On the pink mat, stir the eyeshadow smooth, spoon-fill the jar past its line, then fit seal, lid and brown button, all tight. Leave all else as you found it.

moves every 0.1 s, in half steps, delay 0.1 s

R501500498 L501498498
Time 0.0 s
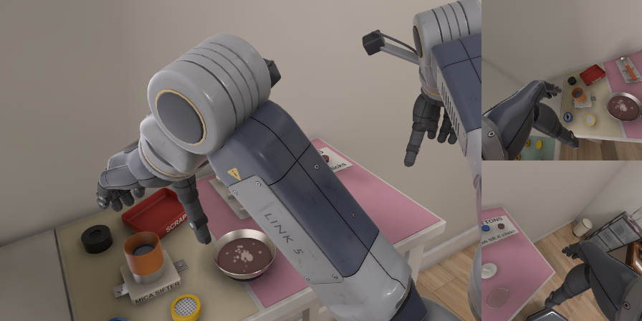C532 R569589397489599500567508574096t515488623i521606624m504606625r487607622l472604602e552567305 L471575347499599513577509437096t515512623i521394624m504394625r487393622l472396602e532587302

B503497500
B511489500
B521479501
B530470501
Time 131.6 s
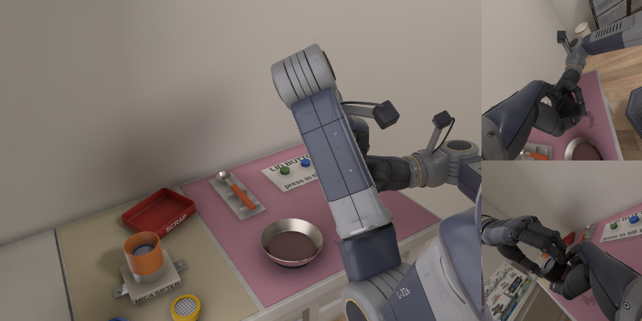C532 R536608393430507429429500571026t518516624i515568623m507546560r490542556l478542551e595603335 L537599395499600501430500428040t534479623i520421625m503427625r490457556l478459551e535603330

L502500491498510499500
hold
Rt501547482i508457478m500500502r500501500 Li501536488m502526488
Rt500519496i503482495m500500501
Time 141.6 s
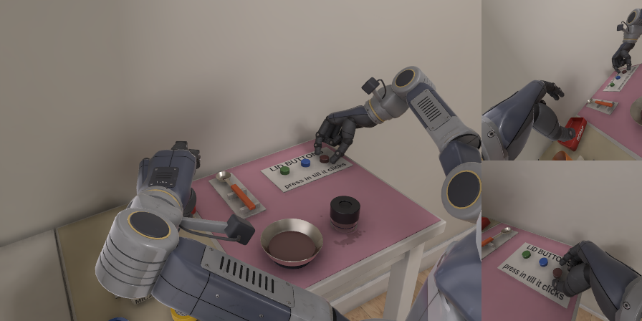C532 R542628457453582468444500583019t515523625i515571626m506543575r490540566l479539560e587602377 L472592381498577564493564424072t515497624i523410625m506409625r490460566l478461559e530609314

hold
Rt500499500
hold
hold
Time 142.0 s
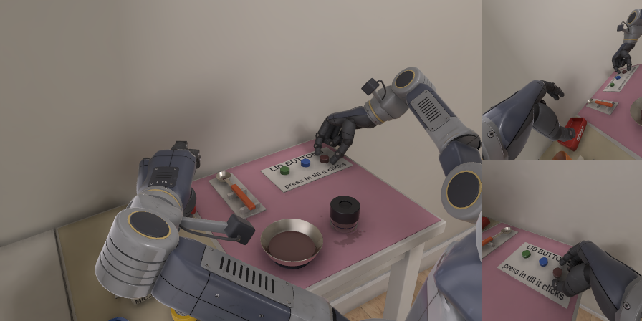C532 R542628457453582468444500583020t515523624i515571626m506543575r490540566l479539560e587602377 L472592381498577564493564424072t515497624i523410625m506409625r490460566l478461559e530609314

R503496500
hold
R500498500
hold
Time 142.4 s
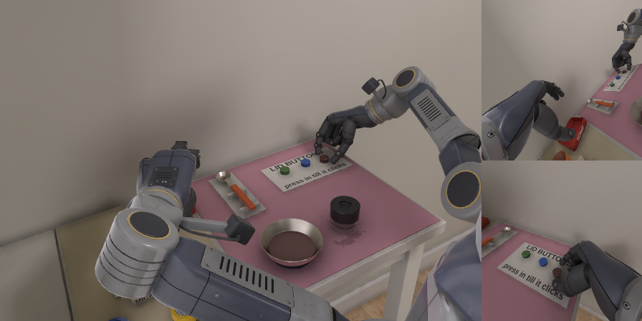C532 R542628457453582468444500583020t515522624i515571626m506543575r490540566l479539560e587602377 L472592381498577564493564424072t515497624i523410625m506409625r490460566l478461559e530609314

Rt500501500i500499500
Rt500506500i500494500
hold
Rt500505500i500494500
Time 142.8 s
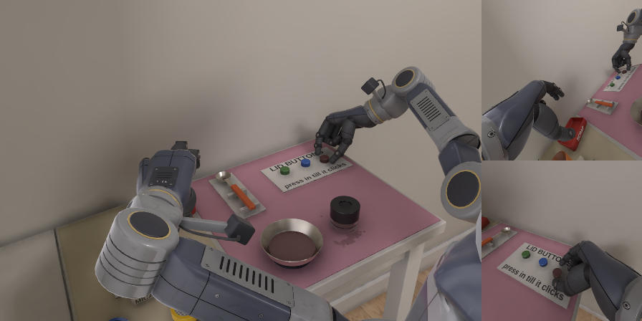C532 R542628457453582468444500583014t515527625i515567626m506543575r490540566l479539560e587602378 L472592381498577564493564424072t515497624i523410625m506409625r490460566l478461559e530609314

Rt500505500i500494500
Rt500504500i500494500
Rt500504500i500494500
Rt500503499i500496499m500500499
